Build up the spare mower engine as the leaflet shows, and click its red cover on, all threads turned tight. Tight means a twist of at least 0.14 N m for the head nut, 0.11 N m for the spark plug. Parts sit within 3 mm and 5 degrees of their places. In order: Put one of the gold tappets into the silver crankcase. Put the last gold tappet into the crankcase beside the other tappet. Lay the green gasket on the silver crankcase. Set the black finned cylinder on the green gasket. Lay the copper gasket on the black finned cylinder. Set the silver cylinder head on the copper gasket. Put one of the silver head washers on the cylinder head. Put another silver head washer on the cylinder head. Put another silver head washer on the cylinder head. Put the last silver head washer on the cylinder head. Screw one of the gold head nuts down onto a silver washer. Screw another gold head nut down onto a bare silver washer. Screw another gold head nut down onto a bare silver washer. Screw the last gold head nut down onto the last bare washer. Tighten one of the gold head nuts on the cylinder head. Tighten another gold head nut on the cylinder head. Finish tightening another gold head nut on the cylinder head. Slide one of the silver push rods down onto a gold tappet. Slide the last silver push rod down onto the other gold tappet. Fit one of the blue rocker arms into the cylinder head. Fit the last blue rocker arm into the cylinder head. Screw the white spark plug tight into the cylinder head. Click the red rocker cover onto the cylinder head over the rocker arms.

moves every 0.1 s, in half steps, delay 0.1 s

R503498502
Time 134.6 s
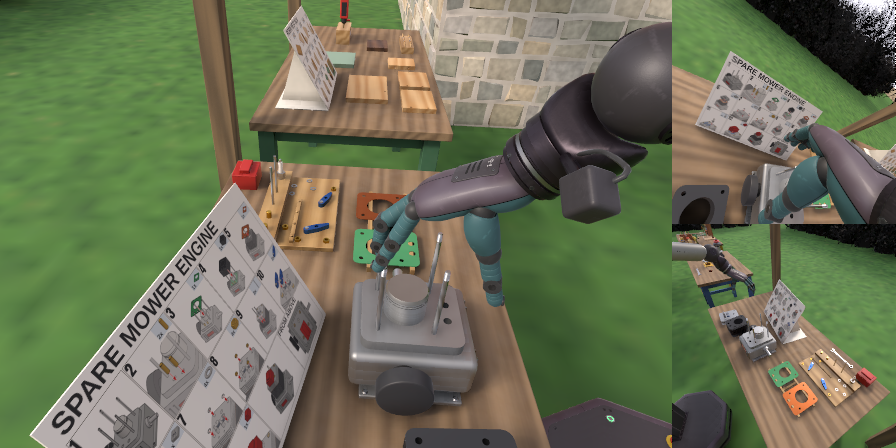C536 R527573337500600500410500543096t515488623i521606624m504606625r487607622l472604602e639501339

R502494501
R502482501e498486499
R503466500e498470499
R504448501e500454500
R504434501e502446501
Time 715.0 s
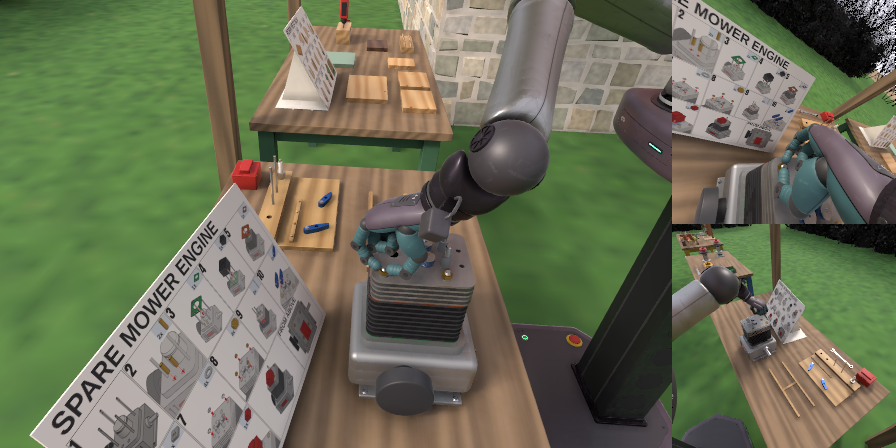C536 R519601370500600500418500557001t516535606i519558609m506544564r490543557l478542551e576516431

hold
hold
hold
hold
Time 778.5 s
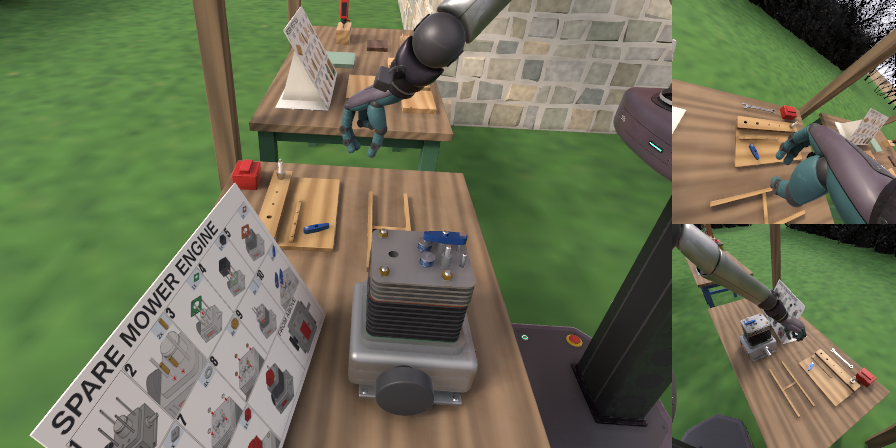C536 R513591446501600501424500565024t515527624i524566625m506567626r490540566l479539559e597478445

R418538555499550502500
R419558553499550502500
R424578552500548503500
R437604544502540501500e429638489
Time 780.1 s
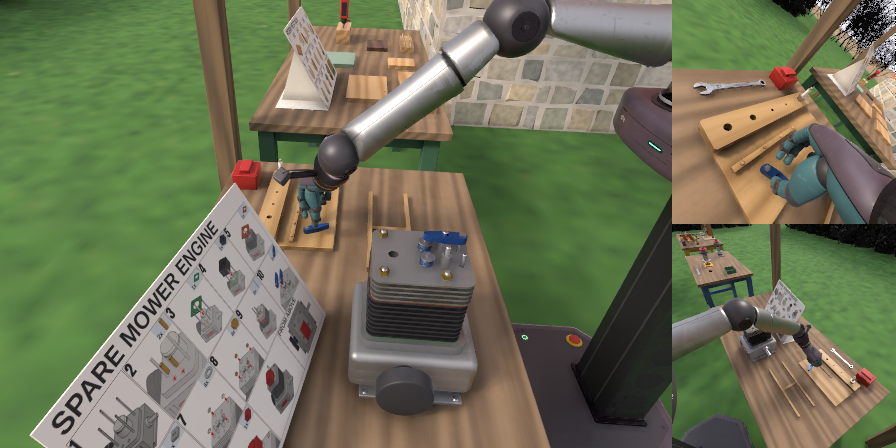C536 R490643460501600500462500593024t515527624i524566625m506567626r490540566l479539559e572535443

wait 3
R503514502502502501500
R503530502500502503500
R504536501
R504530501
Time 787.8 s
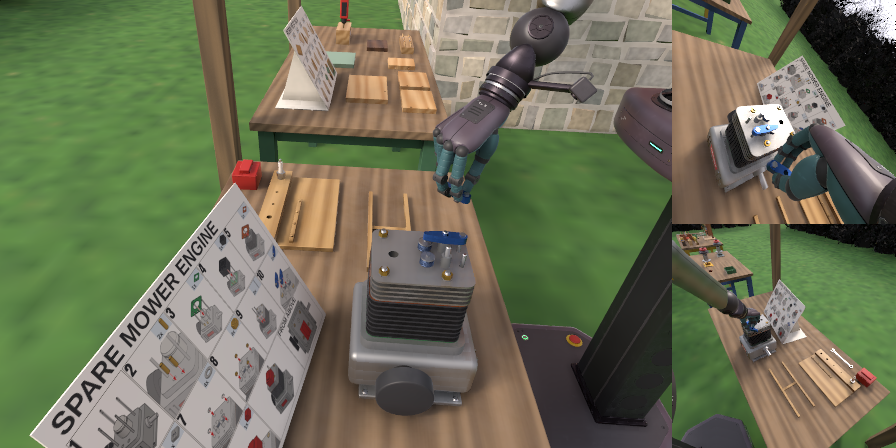C536 R550587401499600500418499442011t515533625i524559625m506560626r490543556l478541551e615465451

R494492449500450500500
R491492447500450500500
R490494449500450500500
R490494449499450502500
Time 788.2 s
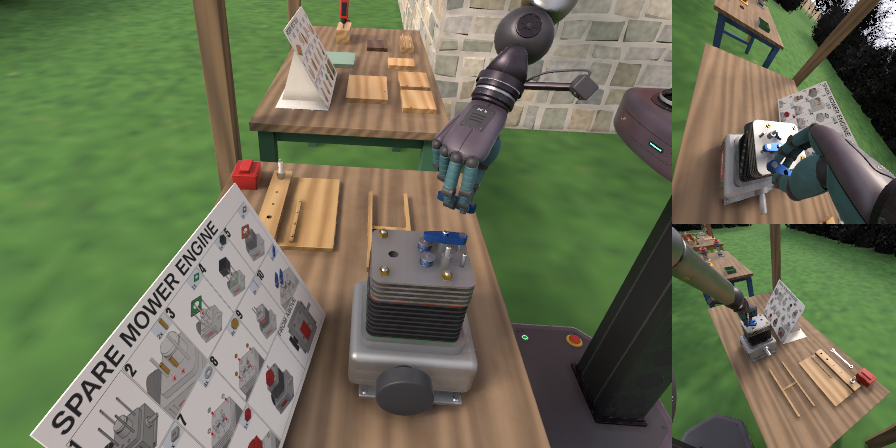C536 R549586392499600500438499422011t515533625i524559625m506560626r490543556l478541551e611468452

R490494449499450502500
R490494449499450502500
R490494449500450500500
R488496450498450499500
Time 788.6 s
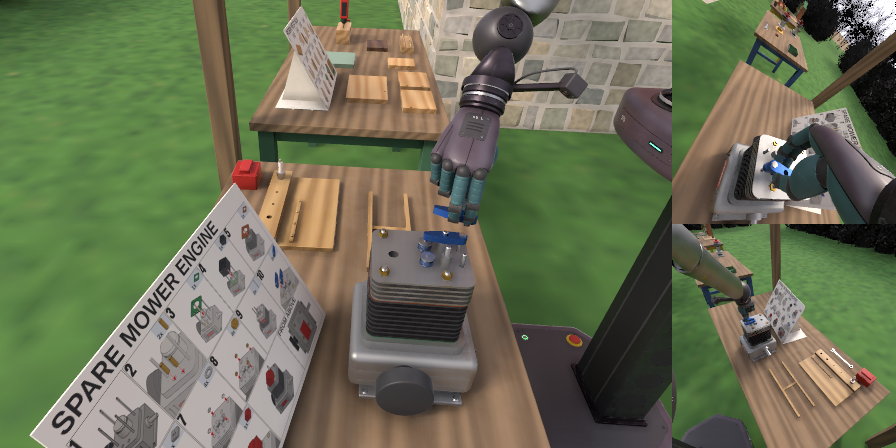C536 R547585384498600500462499408011t515533625i524559625m506560626r490543556l478541551e605472452

R489498453498452499500e459534478
R490500459497456500500e461534480
R493506468499466502500e467530481
R497516480e472526490
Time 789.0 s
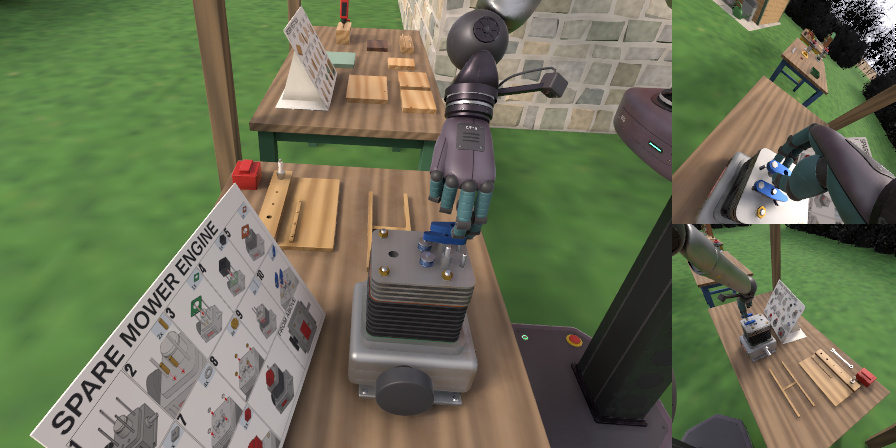C536 R545585376499600499487499401011t515533625i524559625m506560626r490543556l478541551e598477449

R501518491e481520496
hold
R502504501
hold
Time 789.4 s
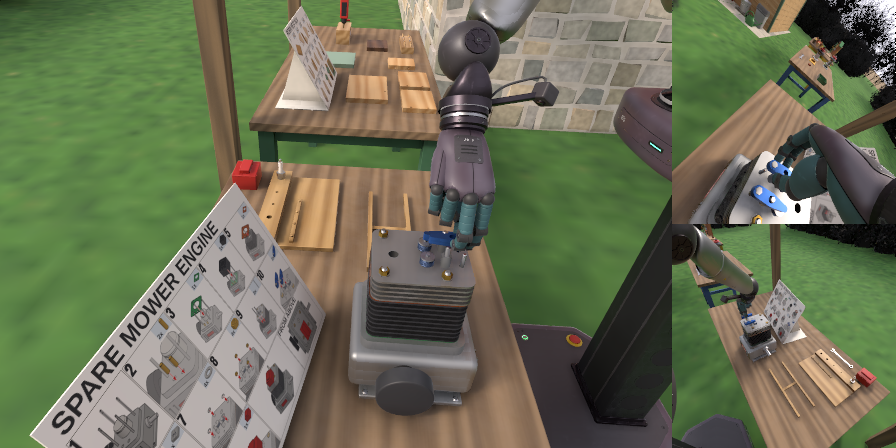C536 R544588374498600499493498400011t515533625i524559625m506560626r490543556l478541551e595481448

R502500501500500500500
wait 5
R502498504500498500500
R499500504502496501500
hold
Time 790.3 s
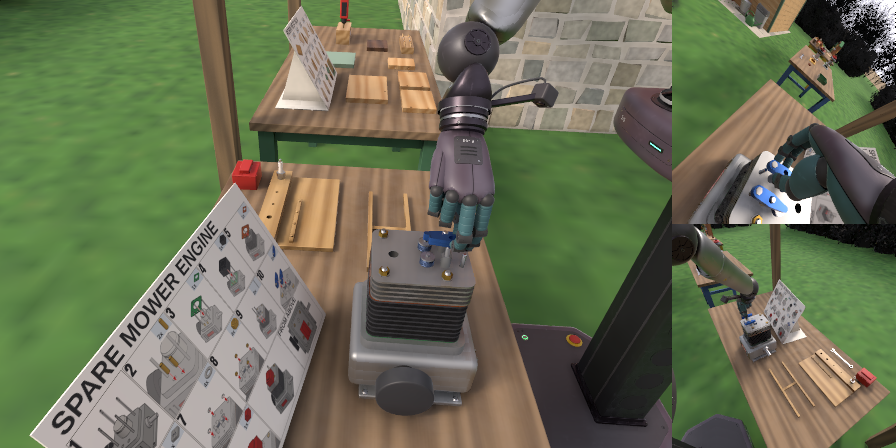C536 R544588374499600499493499400011t515533625i524559625m506560626r490543556l478541551e595481448

hold
hold
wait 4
R503502502
R503506502
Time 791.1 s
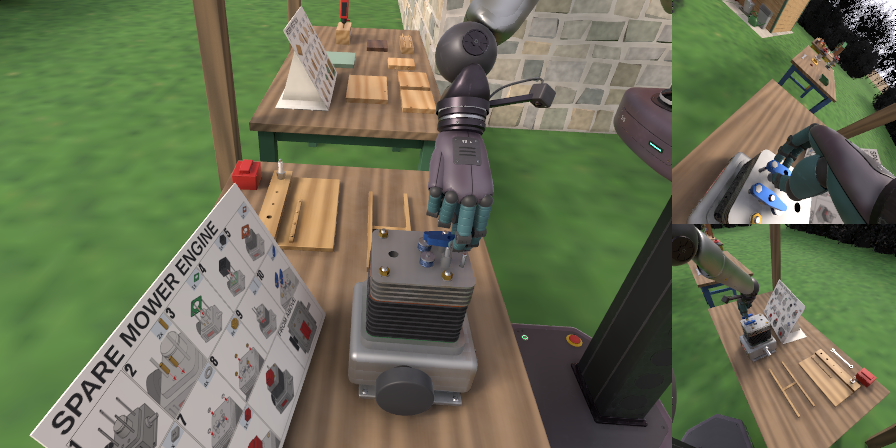C536 R544588374498600499495499400011t515533625i524559625m506560626r490543556l478541551e594481448

R503510502
R502512501
R502514501500502500500
R502514501
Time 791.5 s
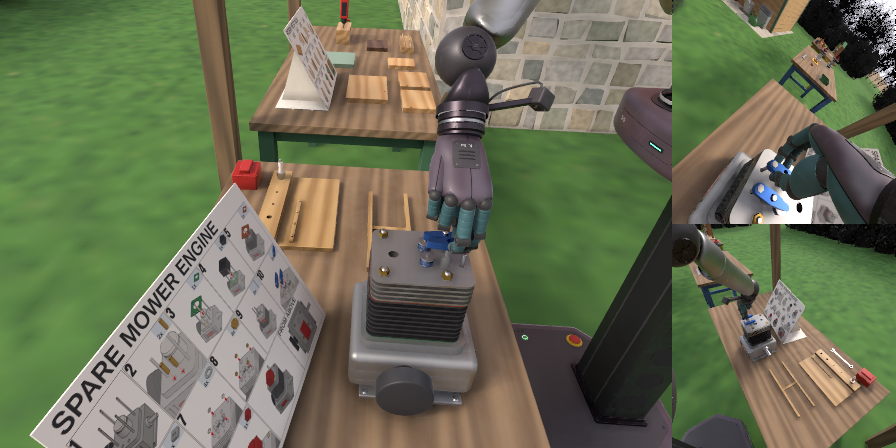C536 R544590374498600499495499400005t515537624i524557625m506558625r490543556l478541551e594482448

R503514502m500499500
R503514502t500502499
Rl500501500
hold
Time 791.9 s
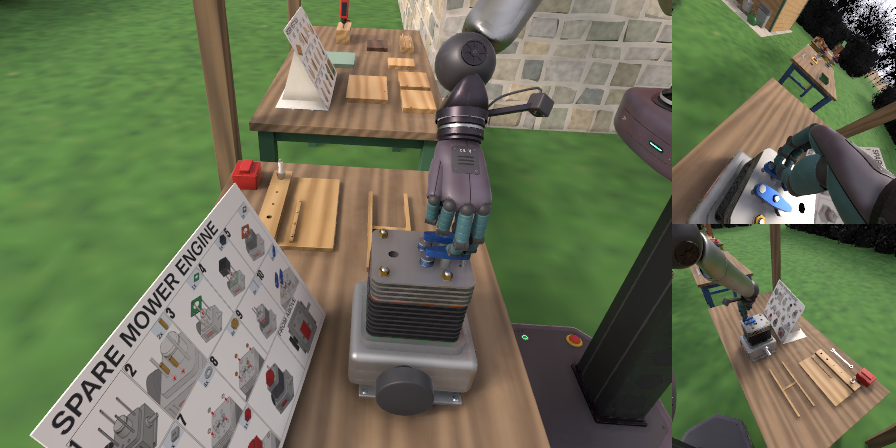C536 R544591374498600499494499400000t517546621i524556624m506554623r490543556l478541551e593483448

Rt498494504i500498501m501499502r500497510l501498509
Rl502497509
Ri500496500
Rt499500502i500494500m500496501
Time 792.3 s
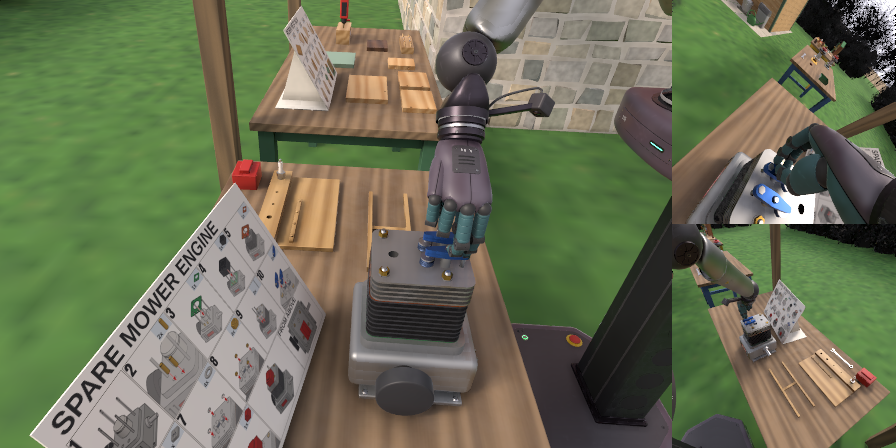C536 R544591374498600499494499400000t516544623i524556626m507555625r490540563l478539558e593483448

Rt500501499i499497499m499498499
Rt501507497i498495498m499496498r500500498l501500498
Rt501509497i498495498m499495498r500500497
Rl501500497
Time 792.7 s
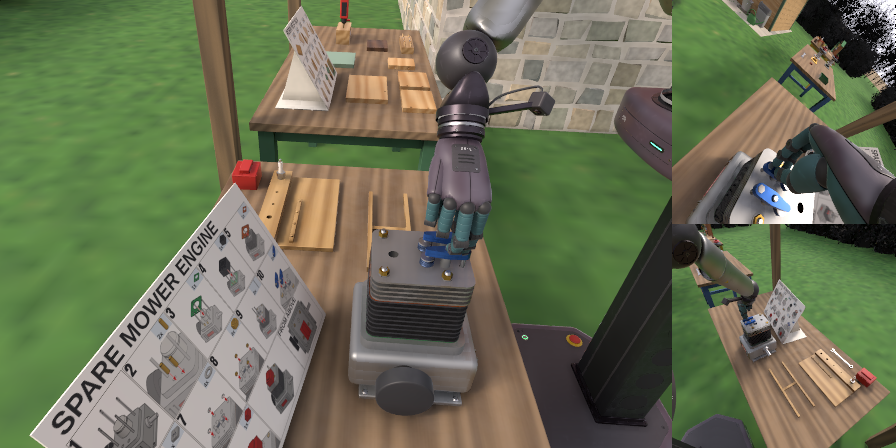C536 R544591374498600499494499400000t515541624i524554626m506553625r490540565l479539560e593483447

Rr500500497
Rt500504499i499494498m500496499r500500497l501500497
Rt500503499i498493498
Rt500503499m501497499r500500497l501501498
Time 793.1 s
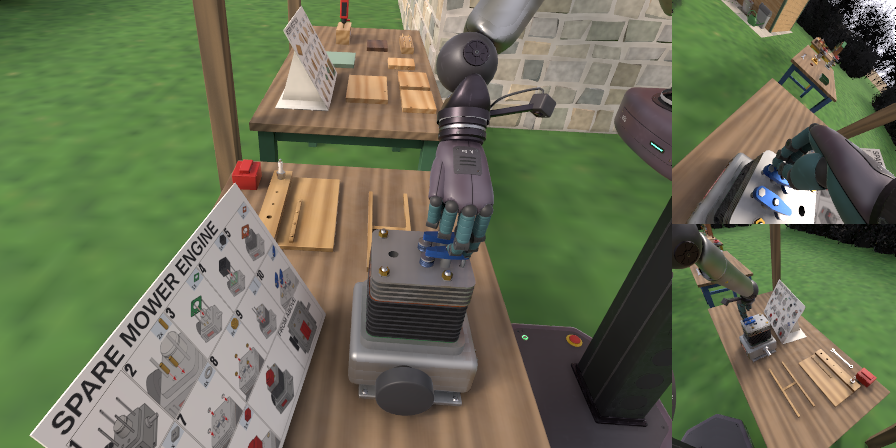C536 R544591373498600499495499400000t516551622i525553626m505550624r490540562l479539556e593483447

Ri497494498r500501497l500501498
Rl500501498
R495502514r500501498l500501498
R495494514m500499500l500501498
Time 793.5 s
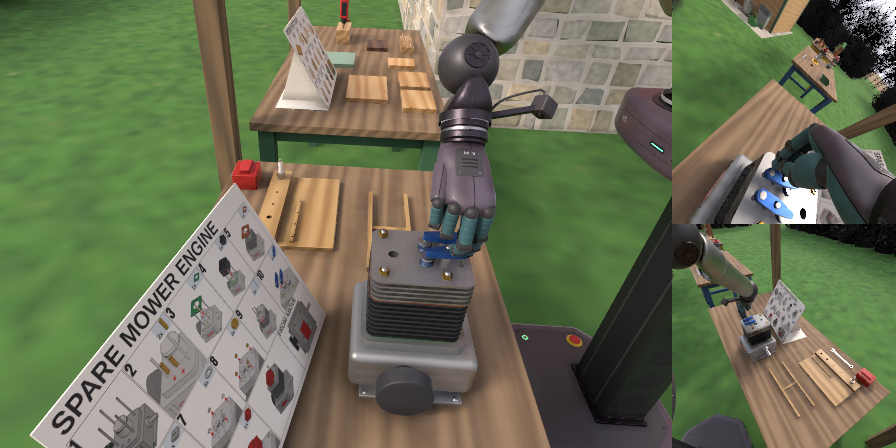C536 R545592373498600499495499400000t516554621i525549625m506547623r490540559l478540554e593483447

Rt499492503i498501501m501502502r500501498l500501498
Rt498492502i499501501m500503502r499501500l500501500
Ri500501501r499501502l501500501
Rt498495500m500501501r500500503l501499503
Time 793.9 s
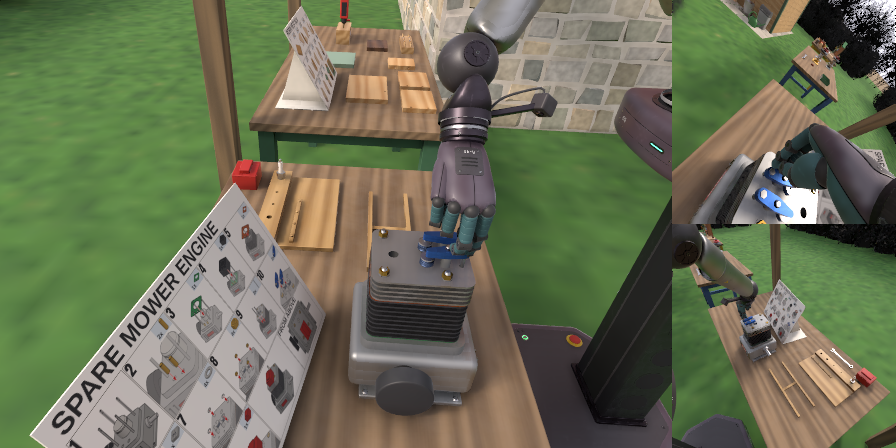C536 R545591373499600499495499400000t516551622i525551626m505549624r490542557l478541552e593483448

Rt498498499i498496499m500499500r500500503
Rt499503498i497492498m499496499r500500501l501500501
Rt499505497i497492497m499495498r500501498l501501499
R502500501500500500500l501501498
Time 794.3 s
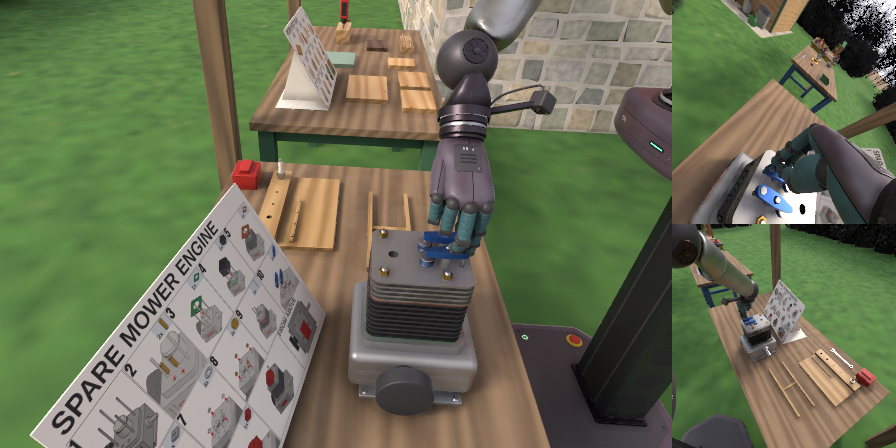C536 R545591374499600499494499400000t516549621i527554627m505551625r490542560l478540554e593483448

R501498506r500501497l500501498
Ri498498500l500501498
Rt499499500r499501498
hold
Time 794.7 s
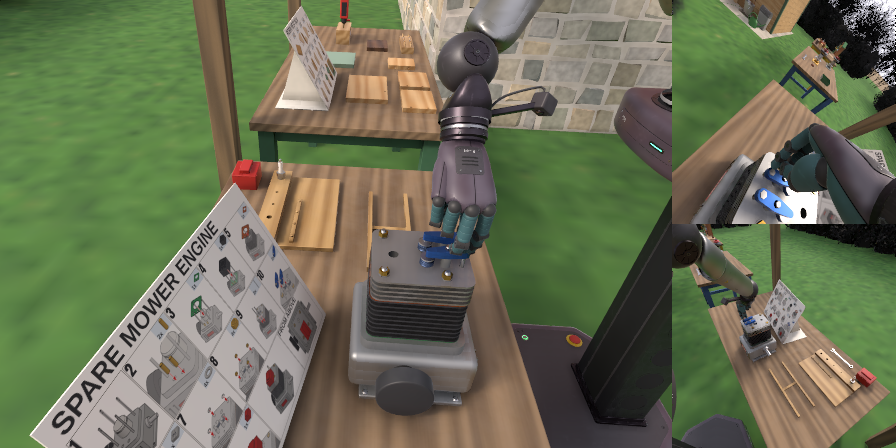C536 R545591373499600499495499400000t515554619i526549625m504548624r490543557l478542552e593483447

Ri498497499
hold
hold
hold
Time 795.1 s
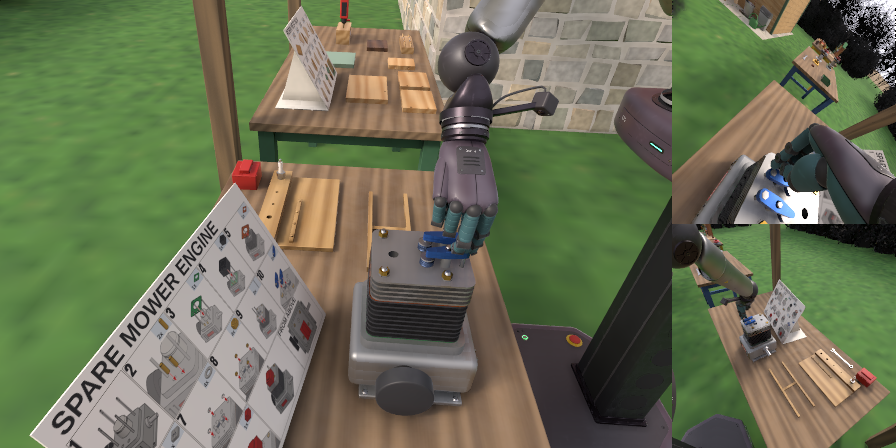C536 R546591373500600499495499400000t515553619i526549625m504547624r490543556l477542551e593483448

Ri499499500
hold
hold
Rt499499499
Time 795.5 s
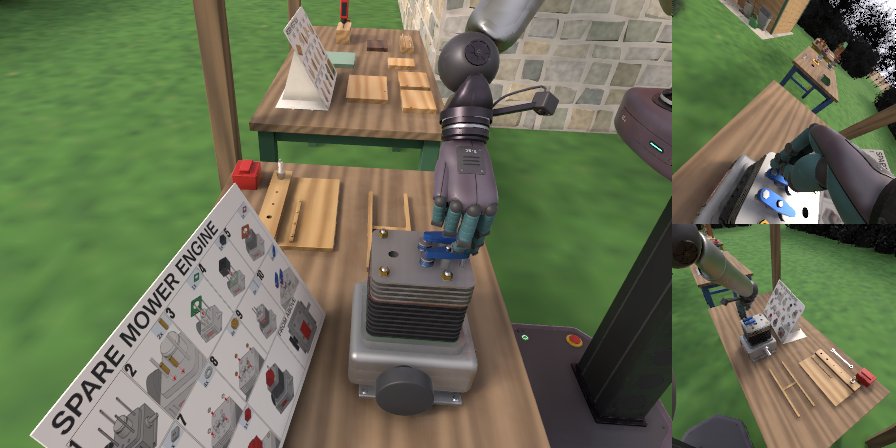C536 R546591373500600499495499400000t515553619i527549625m504547624r490543556l477542551e593483448

Rm500501500
Rt499498499
hold
hold
hold
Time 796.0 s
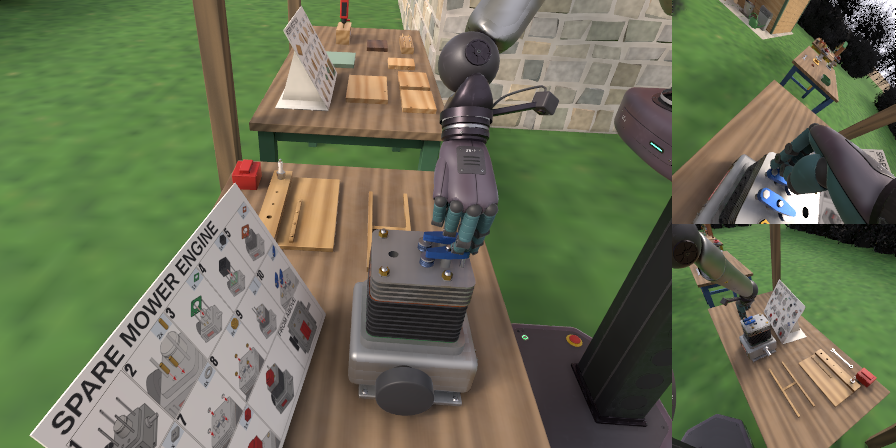C536 R546591373500600499495499400000t515553618i527549625m503548624r490543556l477542551e593483448

hold
hold
hold
hold
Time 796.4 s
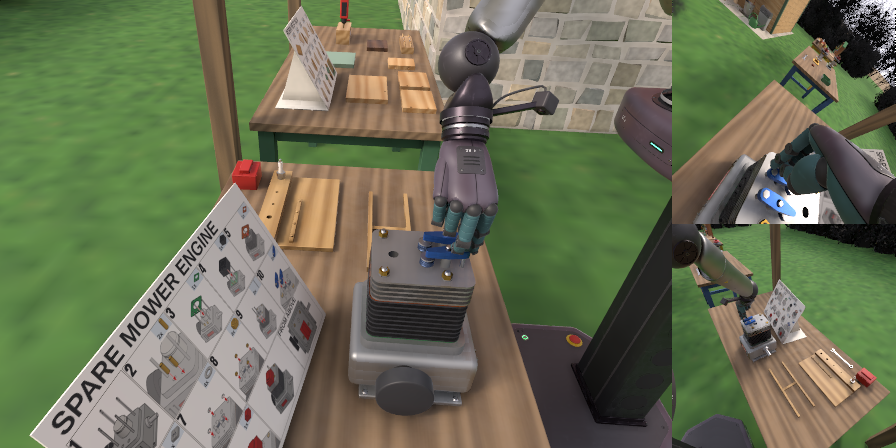C536 R546591373500600499495499400000t515552618i527549625m503548624r490543556l477542551e593483448

hold
Rt499499500
hold
hold
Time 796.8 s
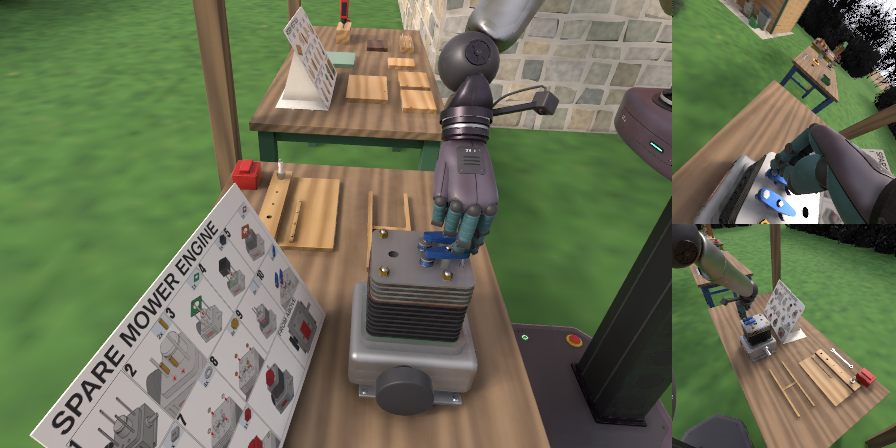C536 R546591373500600499495499400000t515552618i527549625m503548624r490543556l477542551e593483448

hold
hold
hold
hold
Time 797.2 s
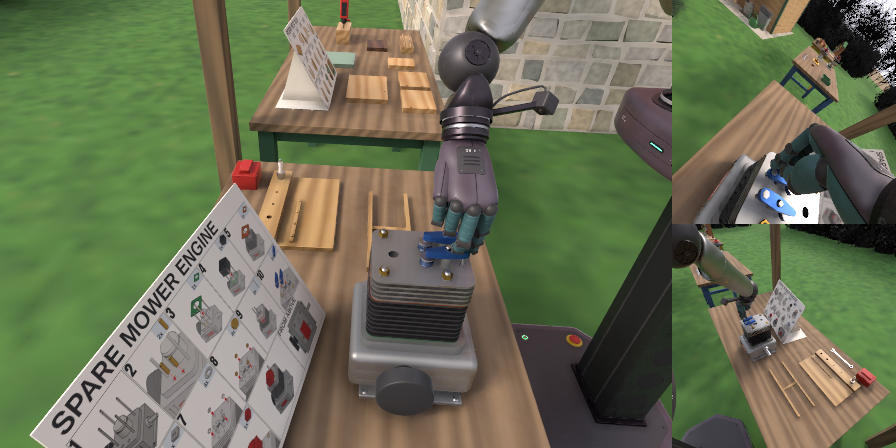C536 R546591373500600499495499400000t515552618i527549625m503548624r490543556l477542551e593483448

hold
hold
hold
hold
